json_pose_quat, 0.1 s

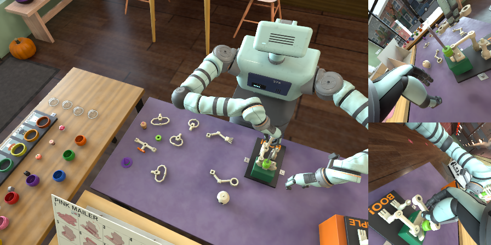R 418 80 191, 0 0 -100, 3 100 0, 7, tips 14 32 104, 18 53 107, 3 50 107. L 546 220 152, 0 0 -100, -34 94 0, 38, tips 12 -14 104, 18 -65 106, 4 -64 106. Base. Camera 1005 32 1098, -49 -28 -82, -41 91 -7
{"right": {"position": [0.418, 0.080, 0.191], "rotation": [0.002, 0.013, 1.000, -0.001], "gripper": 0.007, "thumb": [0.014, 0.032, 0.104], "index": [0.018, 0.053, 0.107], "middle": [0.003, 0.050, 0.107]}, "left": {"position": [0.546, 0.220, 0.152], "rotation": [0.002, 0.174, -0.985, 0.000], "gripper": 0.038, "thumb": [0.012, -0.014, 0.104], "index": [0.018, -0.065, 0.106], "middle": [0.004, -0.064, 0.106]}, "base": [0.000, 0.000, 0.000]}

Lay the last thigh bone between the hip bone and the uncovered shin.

{"right": {"position": [0.402, 0.106, 0.157], "rotation": [0.002, 0.005, 1.000, 0.002], "gripper": 0.000, "thumb": [0.014, 0.046, 0.099], "index": [0.018, 0.048, 0.105], "middle": [0.004, 0.042, 0.103]}, "left": {"rotation": [0.002, 0.175, -0.985, 0.000], "middle": [0.004, -0.065, 0.106]}}
